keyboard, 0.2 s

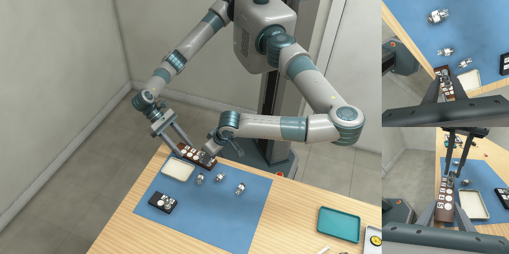R -71 1018 903, 61 67 -43, -57 0 -82, 54. L 25 985 824, -25 94 25, -69 0 -72, 33. Camera 1891, -3 70 71, 100 5 0

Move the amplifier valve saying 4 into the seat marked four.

R> x12 L> f5
